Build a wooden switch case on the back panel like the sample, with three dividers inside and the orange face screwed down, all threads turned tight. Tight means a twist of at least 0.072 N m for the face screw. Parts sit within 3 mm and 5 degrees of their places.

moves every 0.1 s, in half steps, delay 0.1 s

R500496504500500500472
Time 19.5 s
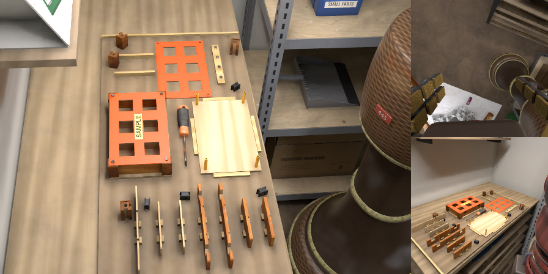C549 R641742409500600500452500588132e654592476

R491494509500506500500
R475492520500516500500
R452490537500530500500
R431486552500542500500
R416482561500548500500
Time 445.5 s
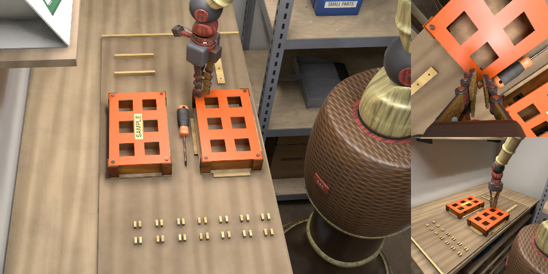C549 R507781540499600500448500414008e572631521

hold
R502496500500508500500
R500496498500550500500
R498496496500594500500
R496496496500614500500
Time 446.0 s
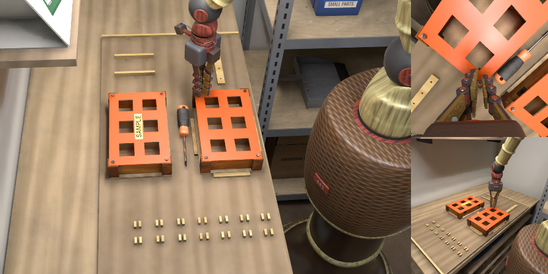C549 R507781540500600500415500448008e572631520

R496496496500616500500
R496496498500618500500
R496496500500618500500
R498496500500618500500
R498496502500618500500
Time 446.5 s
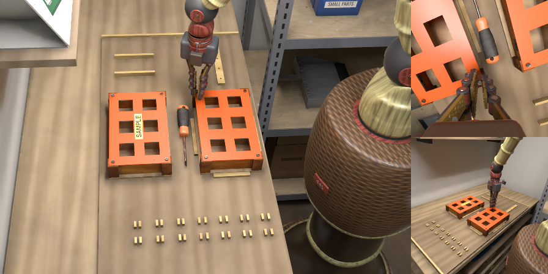C549 R505781539500600500410500543008e570632521

R498496502500618500500
R500496502500618500500
R502496504502618500500
R502496504500618500500
R504496504500618500500
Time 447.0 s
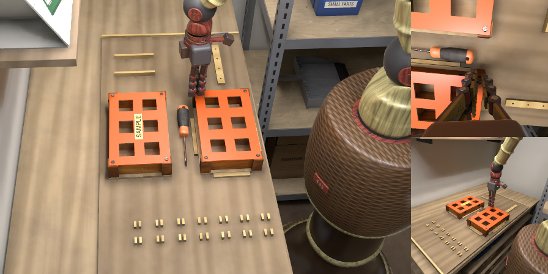C549 R504781541500600500499500600008e570632521

R506496504500618500500
R508496505500618500500
R508496503500618500500
R508496503500618500500
R510496501500618500500
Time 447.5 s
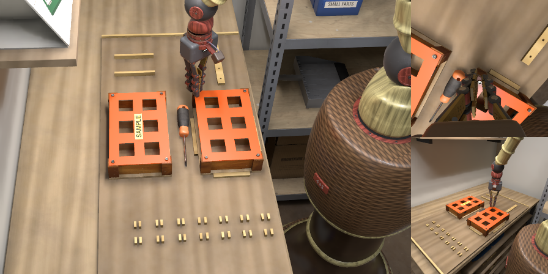C549 R505781542499600500589501545008e571632522

R510496499500618500500
R510496499500618500500
R510496497500618500500
R510496497500618500500
R508496495500618500500
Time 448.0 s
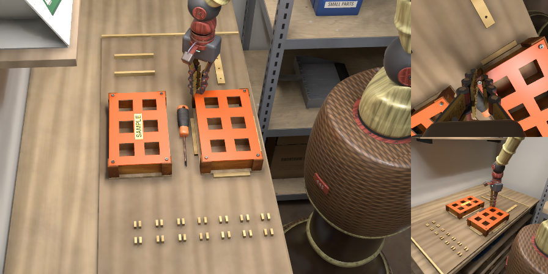C549 R506781542499600500580501440008e572631521

R506496494500618500500
R506496494500618502500
R504496494500610502500
R502496496500568500500
R502496498500524500500
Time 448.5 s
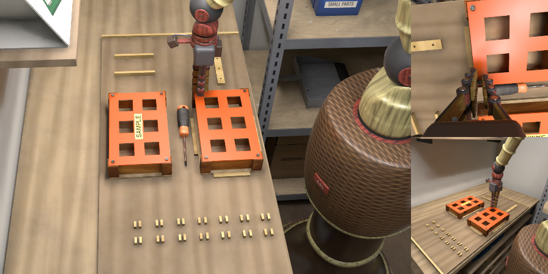C549 R507781541500600501495501400008e572631521

R502496500
hold
R502496500500500500510
R502496500500500500507
hold
hold
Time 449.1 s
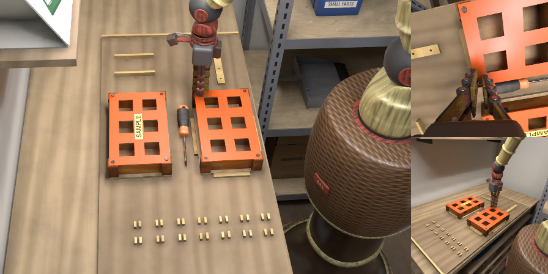C549 R507781541500600501495501400011e572631521

hold
R504496498
R504494500500492500500
R502492502500452500500
R502494504500408500500
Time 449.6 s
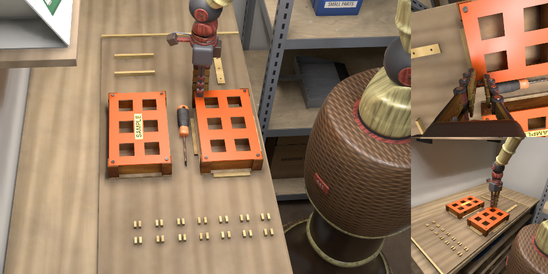C549 R507781541500600501510501401015e572631521

R500496504500386500500
R500496504500382500500
R498496504500382500500
R498496502500382500500
R498496500500382500500
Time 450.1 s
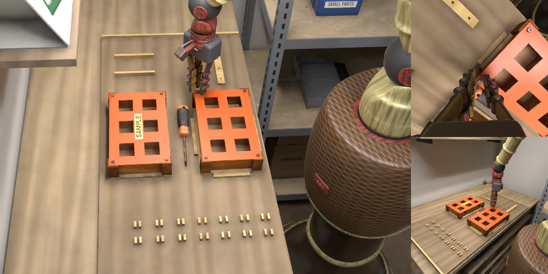C549 R506780542499600500588501453015e572631522

R496498500500382500500
R496498498500382500500
R496496496500382500500
R498496496500382500500
R498496496500382500500
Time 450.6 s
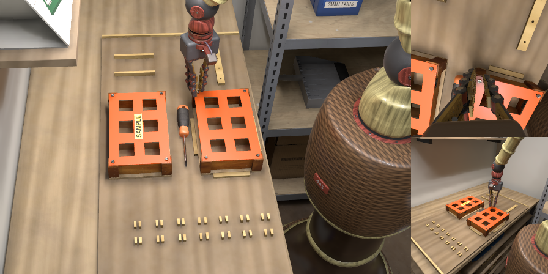C549 R504780542499600500581501559015e571632522

R500496494500382500500
R501496492500382500500
R503498492500382500500
R504498494500382500500
R506496494500382500500
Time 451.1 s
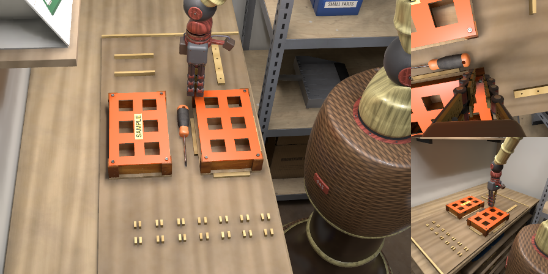C549 R504780540500600500483500599015e570632521

R506496494500382500500
R506496494500382500500
R508496495500382500500
R508496497500382500500
R508498499500382500500
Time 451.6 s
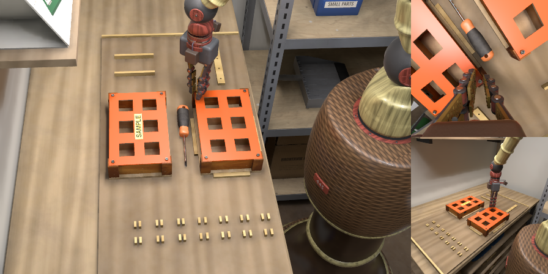C549 R505780539500600500401500517015e571631520

R510498501500382500500
R510496503500382500500
R508496505500382502500
R506498504500390502500
R506500502500432500500
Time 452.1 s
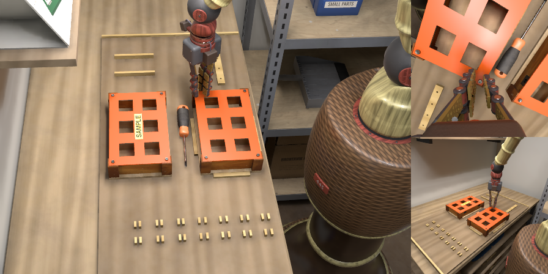C549 R507781540499600500432500427015e572631520

R504500500500476500485
hold
hold
hold
hold
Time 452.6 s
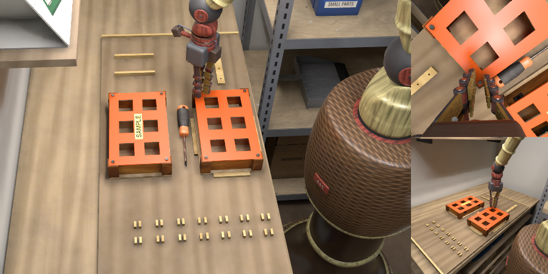C549 R507781540499600500448500414012e572631521

hold
hold
hold
R502496498500508500500
R500496498500550500500
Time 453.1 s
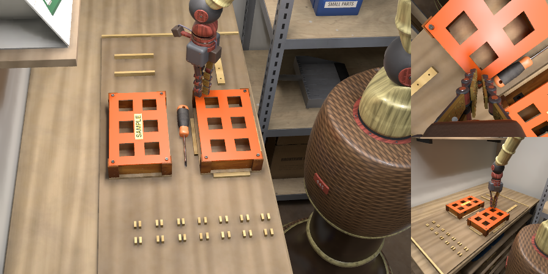C549 R507781540499600500448500415008e572631520

R498496496500594500500
R496496496500614500500
R496496496500616500500
R496496498500616500500
R496496498500618500500
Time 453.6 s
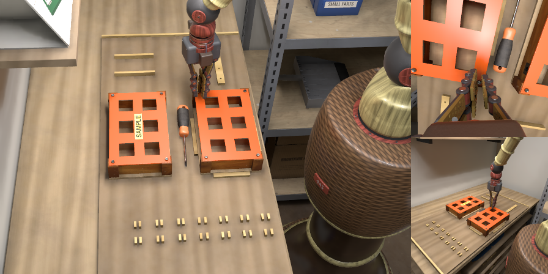C549 R506781539500600500401500489008e571632520

R496496500500618500500
R498496502500618500500
R500496502500618500500
R500496504502618500500
R502496504502618500500
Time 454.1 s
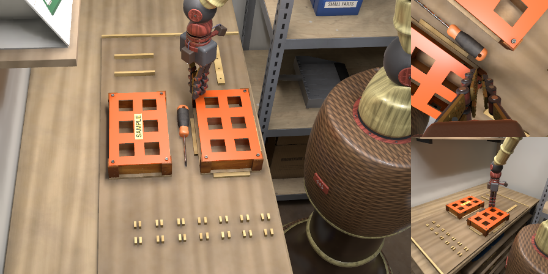C549 R504781540500600500456501590008e570632521

R502496504500618500500
R504496504500618502500
R506496504500618502500
R506496504500618500500
R508496503500618500500
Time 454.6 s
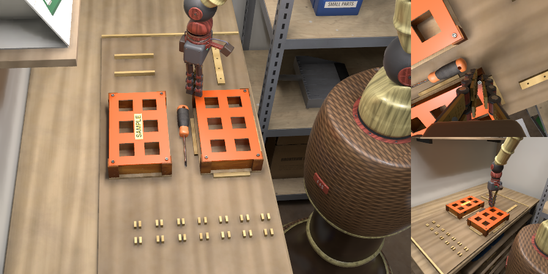C549 R504781542499600500552501585008e570632522

R508496503500618500500
R510496501500620500500
R510496501500620500500
R510496499500618500500
R510496499500618500500
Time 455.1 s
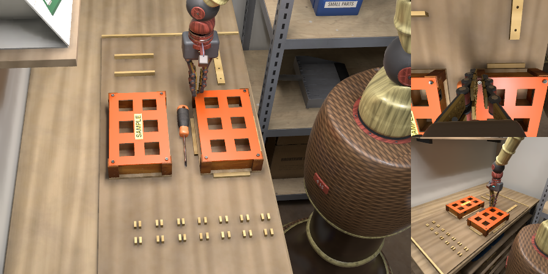C549 R506781543499600500600501490008e571632522

R508496497500618500500
R508496495500618500500
R506496494500618502500
R506496494500618502500
R504496494500610500500e492498499
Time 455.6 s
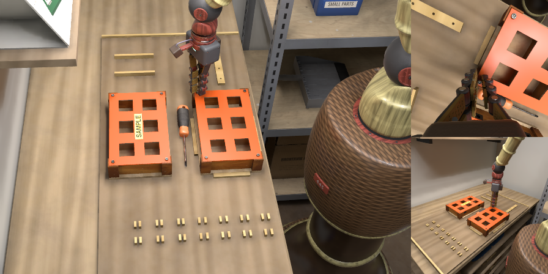C549 R507781541499600501535501406008e572631521

R502496496500568500500
R502496498500524500500
hold
hold
R502496500500500500511
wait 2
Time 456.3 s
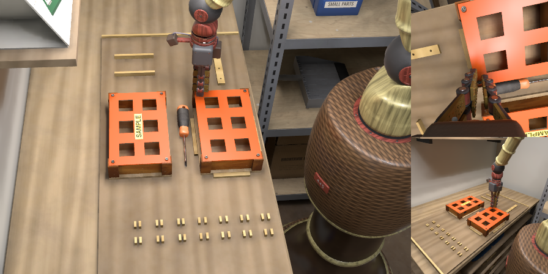C549 R507781541500600501494501400008e571631521

hold
hold
hold
R504496498
R504484498
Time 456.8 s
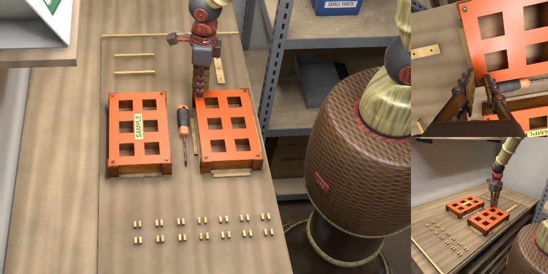C549 R507781541500600501494501400019e571631521

R504472498
R502476500
hold
hold
hold
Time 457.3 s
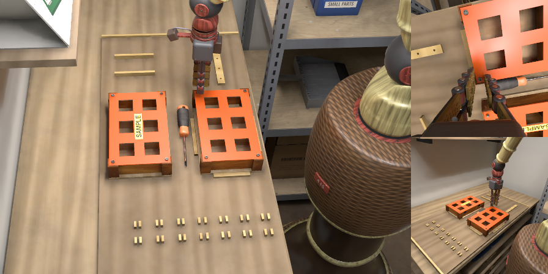C549 R507778541500600501494501400019e573629520

R495486492498476506520
R489472483495448512500
R485464477493428514500
R482466475491416515500
R476472470487412515500
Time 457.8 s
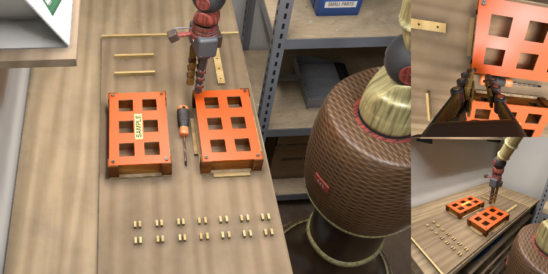C549 R503771536490599492550498414033e578626519

R474480468483412511500
R474492468483412509500
R474506468482410507500
R478518469480410505500
R480526471480414503500
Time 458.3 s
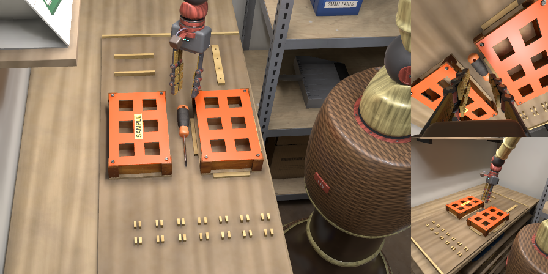C549 R496772528498596473596494472039e569632523

R487528479484436501500
R493528488490462501500
R501516492496482502500
R504502496
hold
